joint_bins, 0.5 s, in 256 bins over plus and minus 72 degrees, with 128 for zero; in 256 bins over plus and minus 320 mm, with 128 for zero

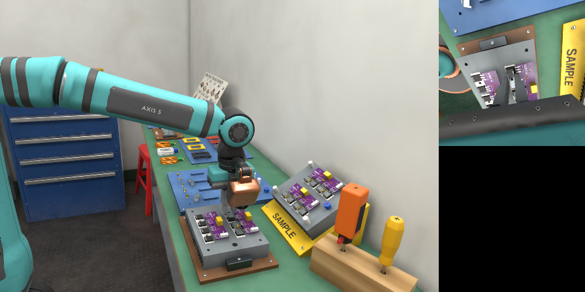R joints 47 -5 112 0 73 86, 427 -387 62, 0 0 -100, 74 -68 0, 13. Base. Camera -185 -690 497, 82 45 -36, 49 -87 3

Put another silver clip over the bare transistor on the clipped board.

128 128 129 128 127 128 23 128 128 128
